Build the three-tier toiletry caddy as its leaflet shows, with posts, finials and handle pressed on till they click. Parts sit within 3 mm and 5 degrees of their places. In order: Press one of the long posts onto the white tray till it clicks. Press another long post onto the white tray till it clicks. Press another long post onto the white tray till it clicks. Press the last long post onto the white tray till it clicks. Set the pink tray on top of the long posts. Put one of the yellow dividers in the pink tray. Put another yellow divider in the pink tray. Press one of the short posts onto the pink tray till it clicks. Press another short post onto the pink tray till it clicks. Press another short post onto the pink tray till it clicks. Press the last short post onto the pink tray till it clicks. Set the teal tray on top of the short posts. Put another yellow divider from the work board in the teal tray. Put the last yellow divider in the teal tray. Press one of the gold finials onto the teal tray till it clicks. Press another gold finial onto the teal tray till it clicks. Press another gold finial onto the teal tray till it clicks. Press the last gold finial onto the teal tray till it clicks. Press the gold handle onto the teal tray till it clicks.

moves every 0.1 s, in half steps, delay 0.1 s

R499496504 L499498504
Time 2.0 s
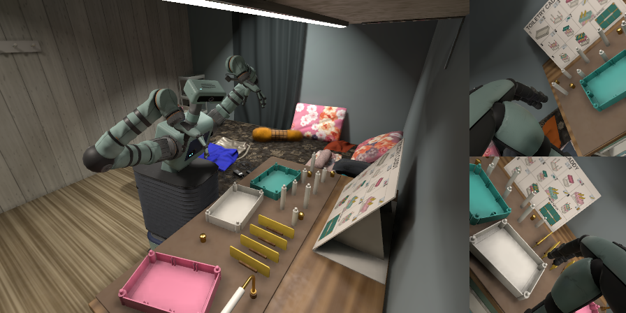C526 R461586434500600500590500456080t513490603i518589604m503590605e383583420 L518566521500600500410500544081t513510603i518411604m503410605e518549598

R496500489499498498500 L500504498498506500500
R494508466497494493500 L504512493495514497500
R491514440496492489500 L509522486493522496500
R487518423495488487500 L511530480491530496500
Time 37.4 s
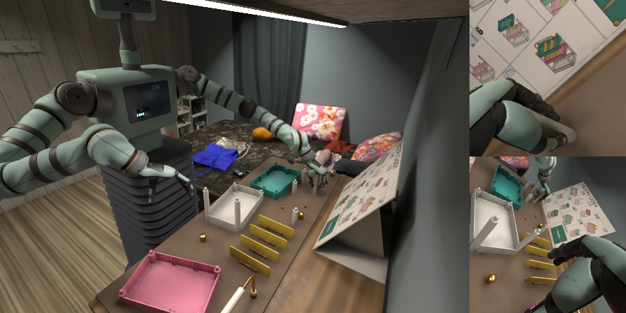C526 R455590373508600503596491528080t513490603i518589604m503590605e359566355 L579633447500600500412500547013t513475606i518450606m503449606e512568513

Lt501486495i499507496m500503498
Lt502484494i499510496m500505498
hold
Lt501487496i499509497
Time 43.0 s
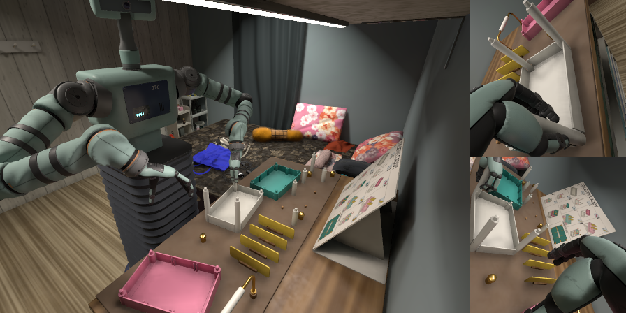C526 R455590373508600503596491528080t513490603i518589604m503590605e359566354 L495626452500600506497494600018t514479605i518450605m504448604e508568544

L500486502t499510499
L498472501t500503499
L498446501t500499500
L500422502m500499500
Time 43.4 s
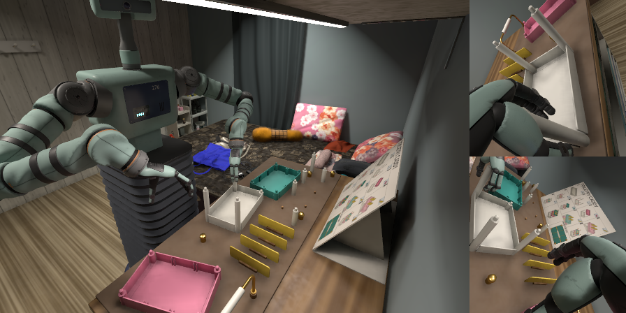C526 R455590373508600503596491528080t513490603i518589604m503590605e359566354 L495619452500600505497495600039t513488604i518436606m504436605e509564545

L500408502
L503410503500498500500t500499500
L530434513500486500500
L560462526498474500500
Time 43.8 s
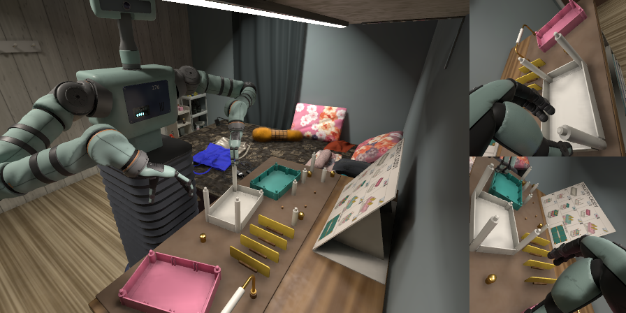C526 R455590373508600503596491528080t513490603i518589604m503590605e359566355 L496603453500600505495495600038t513487605i518436606m504436605e512555545

L578486534498466500500
L590498539498464500500
L593504542498464500500
L591506540500462498500
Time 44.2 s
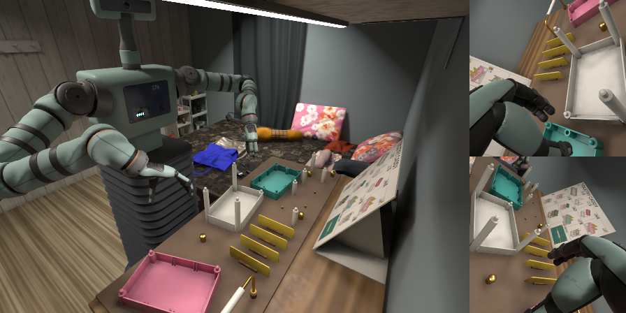C526 R455589373508600503596491528080t513490603i518589604m503590605e359566355 L514600460499600504470496595038t513486604i518436606m504436605e510547553

L591506540500462498500
L591504540499462498500
L591504540499462498500
L591504540500464498500
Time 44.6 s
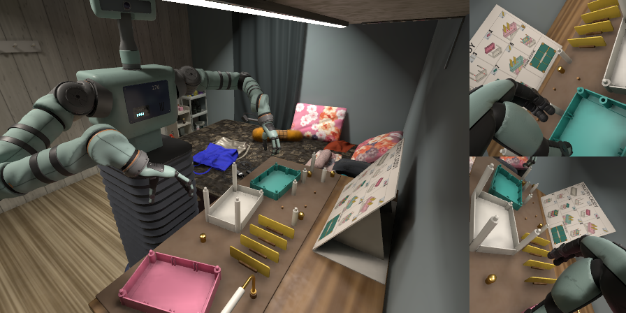C526 R455590373508600503596491528080t513490603i518589604m503590605e359566355 L538602470498600502441497581038t513486604i518436606m504436605e508544559

L591504540501464496500
L592504538499462496500
L592504538499462498500
L592504538499462498500
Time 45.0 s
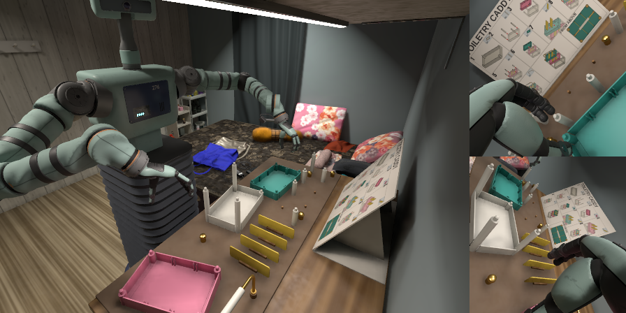C526 R455590373508600503596491528080t513490603i518589604m503590605e359566355 L556603478498600502423498564038t513486604i518436606m504436605e508544558

L591504540499462498500
L590506539501464496500
L590508537501464496500
L585512534499464498500
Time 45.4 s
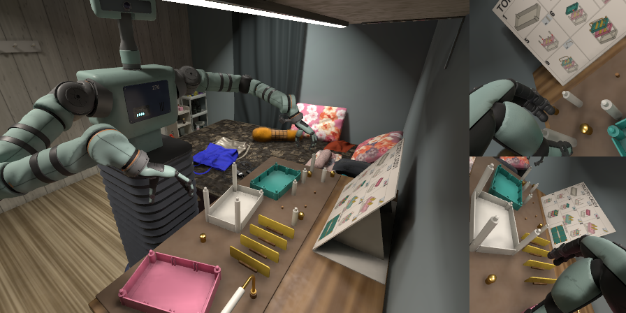C526 R455589373508600503596491528080t513490603i518589604m503590605e359566355 L576605486499600501408499540038t513486604i518436606m504436605e510547554

L560522524500474498500
L534528514500484498500
L513518505
hold
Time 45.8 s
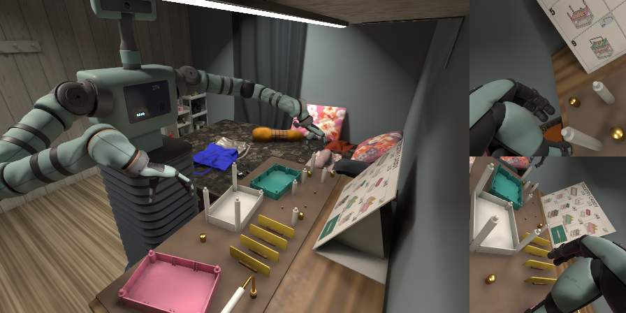C526 R455590373508600503596491528080t513490603i518589604m503590605e359566355 L588610491499600500403499523038t513486604i518436606m504436605e512552547

L496498499500500498500
hold
hold
hold
hold
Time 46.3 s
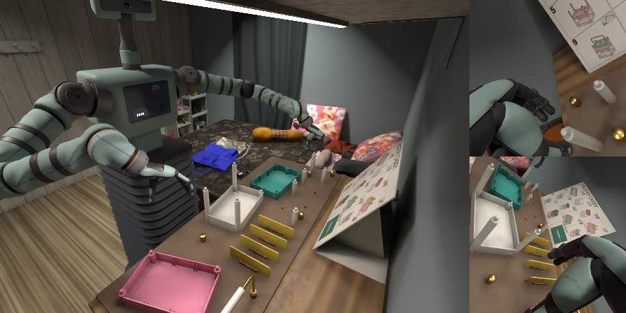C526 R455590373508600503596491528080t513490603i518589604m503590605e359566355 L588611491500600500403500523038t513486604i518436606m504436605e512552547

hold
L498496500
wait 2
L496526499t500497500i500504500m500503500
L496558501t500495500i500506500m500505500
L498574501t500495500i500506500m500505500
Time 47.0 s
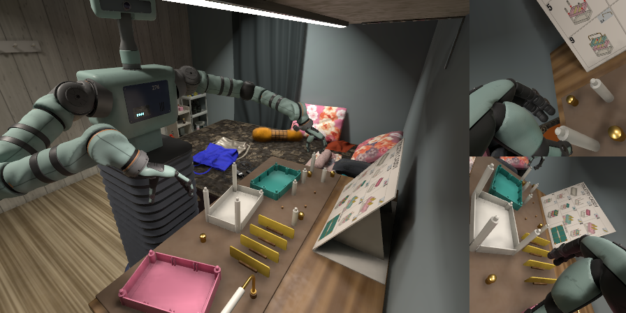C526 R455589373508600503596491528080t513490603i518589604m503590605e359566355 L588615491500600500403500523035t513485605i518438606m504437605e512554546

L498574501t500495500i500506500m500505500
L498564501t500496500i500506500m500505500e498528475
L498546501t500496500i500507500m500505500
L498522500t500496500i500507500m500505500
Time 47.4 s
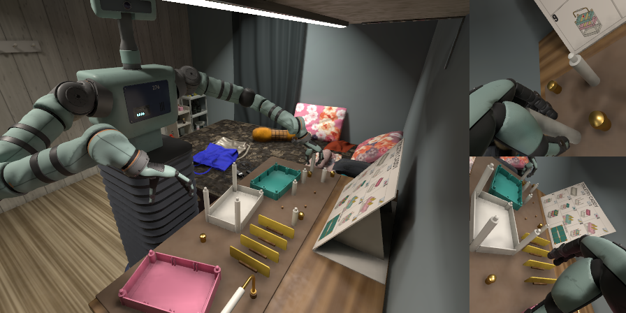C526 R455589373508600503596491528080t513490603i518589604m503590605e359566355 L588632491500600500403500523021t513479605i518446606m504444605e511562541

Lt500495500i500507500m500505500
Lt500495500i500507500m500505500
Lt499500500i500503499m500505500
L498496501t500501500i500502499m500505500
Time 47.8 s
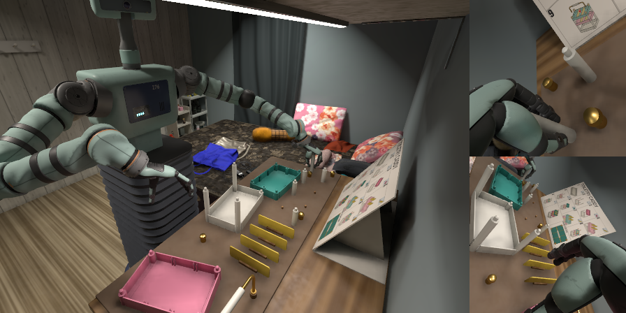C526 R455590373508600503596491528080t513490603i518589604m503590605e359566355 L588633491500600500403500523013t513476605i518451607m504449605e511563540

Lt500497500i500504499m500501500
Lt501490498i500507498m500500499
Lt501485496i499510497m500501498
Lt501487496i499509497m500503498
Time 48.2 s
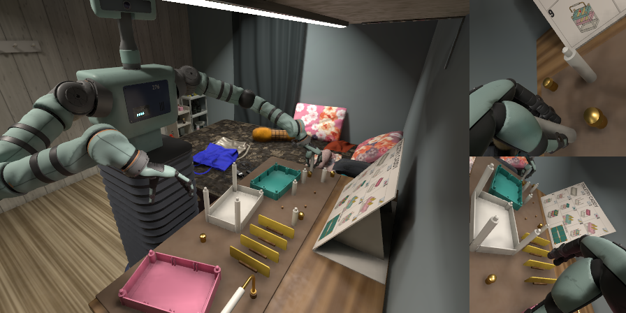C526 R455590373508600503596491528080t513490603i518589604m503590605e359566355 L588633491500600500403500523012t513476605i518453606m504450605e511563540

Li499509497
Lt502489497m500504499
hold
L498492501
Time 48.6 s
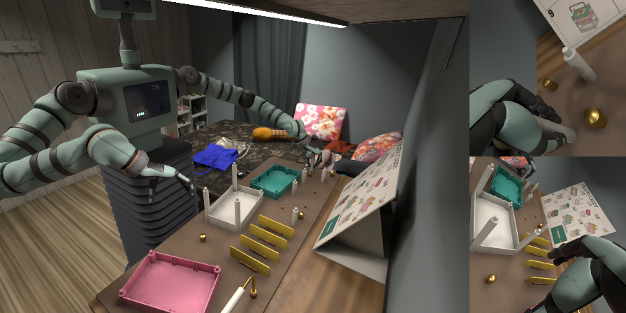C526 R455590373508600503596491528080t513490603i518589604m503590605e359566355 L588633491500600500403500523011t512475605i518453606m503450605e511563540

L496476499
L493458496
L478442487500506500500t502488496i499510496m500504498
L459434472500514500500
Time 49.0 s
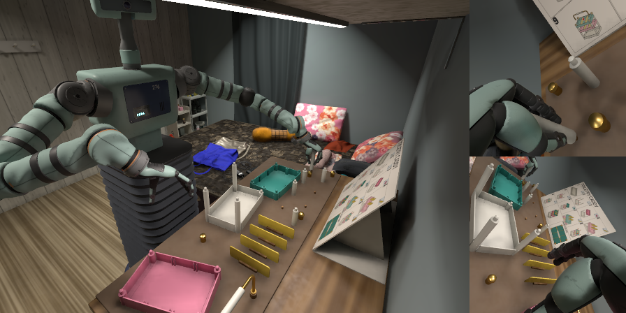C526 R455590373508600503596491528080t513490603i518589604m503590605e359566355 L587627490500600500403500524011t512475605i518453606m503451605e511561542

L440438457500516500500t502486496i499511496m501505498
L426448446500516500500t502485496
L420458438500518500500t503484496i498511496
L418466436500518502500m500505498
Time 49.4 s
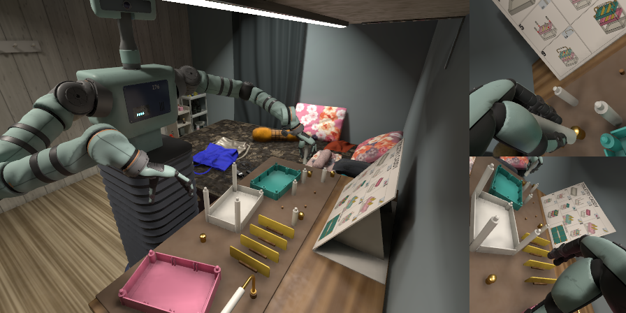C526 R455590373508600503596491528080t513490603i518589604m503590605e359566355 L574615480501600500406501535010t512475604i519454606m504451605e511555548

L416474436500518502500
L414480435500518502500
L414486435500518502500
L414490435500518500500e508508473
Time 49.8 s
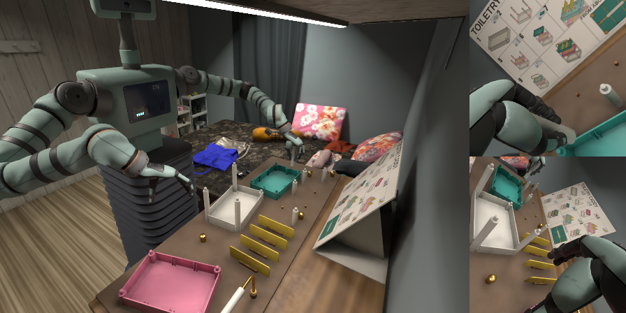C526 R455590373508600503596491528080t513490603i518589604m503590605e359566355 L556610466500600500412500547010t513475605i518453606m503451605e511554547

L414494435500518500500
L414500437500518502500
L414506437500518502500
L416512438500516500500
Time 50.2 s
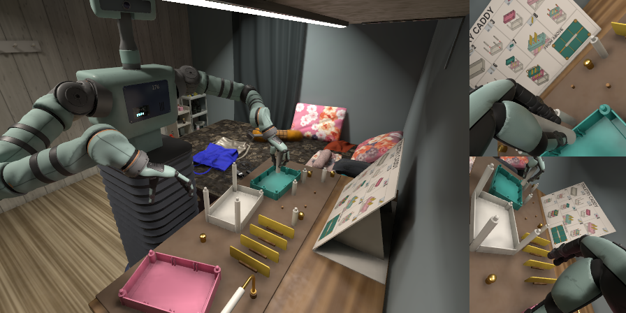C526 R455590373508600503596491528080t513490603i518589604m503590605e359566355 L538610451500600500419500559010t513475605i518453606m503451605e513557541

L423522443500516500500
L437530453500514502500
L459534472500510502500
L482532490
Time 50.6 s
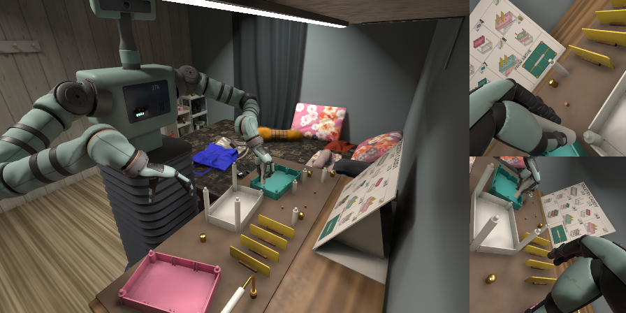C526 R455590373508600503596491528080t513490603i518589604m503590605e359566355 L523616439500600501426500567010t513475605i518453606m503451605e512565530

L494520499498502500500
hold
hold
hold
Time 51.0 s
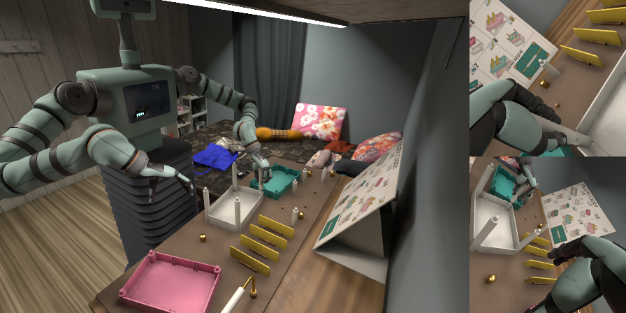C526 R455590373508600503596491528080t513490603i518589604m503590605e359566355 L521620438500600500427500569010t513475605i518453606m503451605e511569529

hold
hold
L499498504
hold
hold
L500496502
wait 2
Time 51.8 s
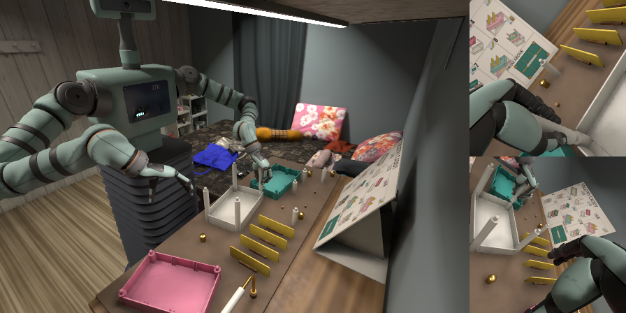C526 R455590373508600503596491528080t513490603i518589604m503590605e359566355 L522620439500600500427500569010t513475605i518453606m503451605e511569529

L500500500
L500502498
L500508498
L500514500
